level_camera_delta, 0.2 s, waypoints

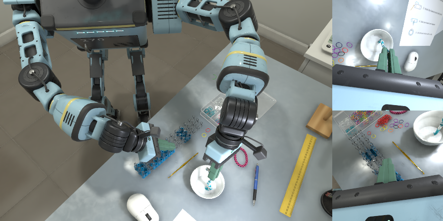R 19 749 369, 75 64 17, 23 -1 -97, 0. L 137 690 255, -17 91 -38, -68 -38 -63, 5. Camera 797, 0 83 56, 100 -1 0

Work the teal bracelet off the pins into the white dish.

R500502500500498501500 L495545500500500500498
